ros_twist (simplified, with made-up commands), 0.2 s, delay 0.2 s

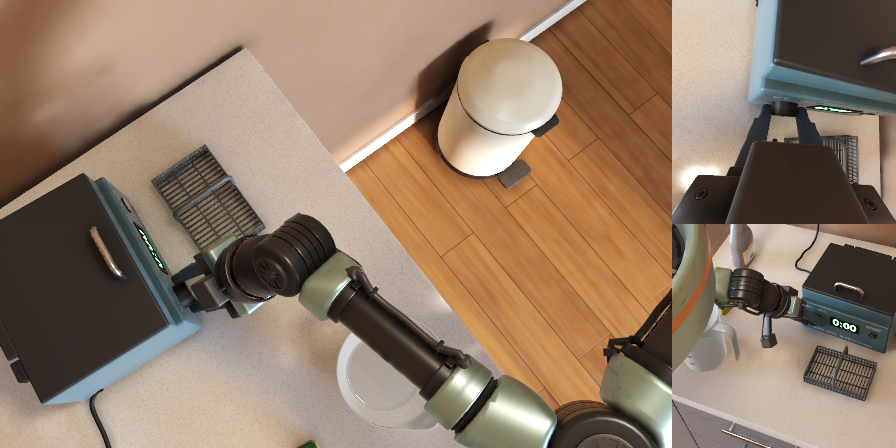R 554 -275 61, 48 -32 -82, -7 -94 33, 30. Camera 471 -85 824, -14 -19 -97, -80 60 0

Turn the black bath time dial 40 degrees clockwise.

twist: {linear: {x: 0.000, y: -0.004, z: 0.001}, angular: {x: 0.65, y: -0.03, z: 0.00}}
gripper: {position: 0.020}
